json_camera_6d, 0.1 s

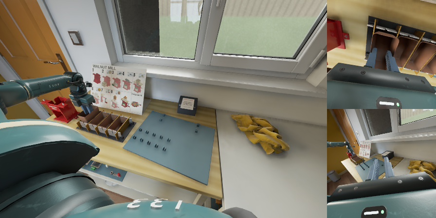R 410 121 269, -49 -55 67, 87 -31 38, 16. L -428 20 681, -6 76 65, 95 25 -20, 27. Base. Head 31 39. Camera 1325, 0 -78 -63
{"right": {"position": [0.410, 0.121, 0.269], "rotation": [0.005, -0.776, -0.630, 0.870, -0.308, 0.385], "gripper": 0.016}, "left": {"position": [-0.428, 0.020, 0.681], "rotation": [0.313, -0.601, 0.736, 0.948, 0.245, -0.203], "gripper": 0.027}, "base": [0.000, 0.000, 0.000], "head": [0.541, 0.680]}

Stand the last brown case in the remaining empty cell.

{"right": {"position": [0.410, 0.121, 0.269], "rotation": [0.005, -0.776, -0.631, 0.870, -0.308, 0.385], "gripper": 0.016}, "left": {"position": [-0.428, 0.035, 0.694], "rotation": [0.313, -0.601, 0.735, 0.948, 0.245, -0.203], "gripper": 0.028}, "base": [0.000, 0.000, 0.000], "head": [0.539, 0.680]}
